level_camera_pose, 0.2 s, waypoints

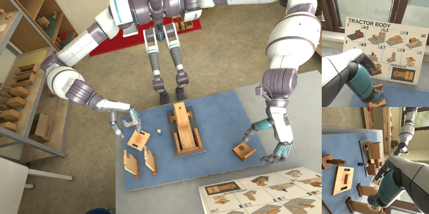R -239 621 277, 25 64 -73, 94 0 33, 32, tips 22 22 154, 22 94 155, 8 54 93. L 246 648 186, -53 80 -30, -50 -1 87, 68, tips 22 -14 153, 30 -102 155, 6 -102 154. Base. Camera 771, -14 84 52, 99 17 0
R440655319525564427594500533032t500500500i500500500m500500500 L561662297447580470450499587068t500500500i500500500m500500500 B500500500

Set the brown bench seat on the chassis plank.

R440655319525565428594500533032 L561666296448579469448499586068 B500501500
